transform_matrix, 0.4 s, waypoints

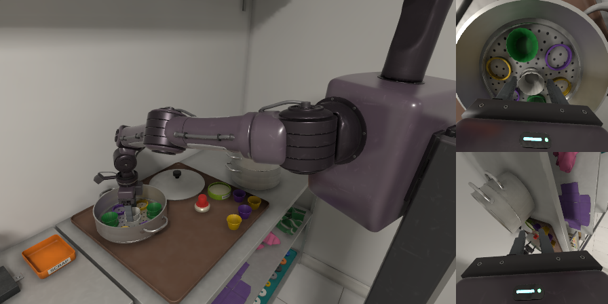R 359 -280 151, 62 58 -53, -71 12 -70, 28. L 592 416 44, -1 0 -100, 91 -42 -1, 63. Base. Camera -195 572 676, 73 -51 -45, -55 -83 6
right matrix: 0.340 -0.707 0.620 0.359 -0.806 0.121 0.580 -0.280 -0.485 -0.697 -0.529 0.151; gripper: 0.028
left matrix: 0.417 0.909 -0.007 0.592 0.909 -0.417 0.000 0.416 -0.003 -0.006 -1.000 0.044; gripper: 0.063
base: 0.000 0.000 0.000

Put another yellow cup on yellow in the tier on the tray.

right matrix: 0.340 -0.707 0.620 0.359 -0.806 0.122 0.580 -0.280 -0.485 -0.697 -0.528 0.151
left matrix: 0.481 0.876 0.006 0.583 0.876 -0.481 0.003 0.402 0.005 0.003 -1.000 0.103
base: 0.000 0.000 -0.001
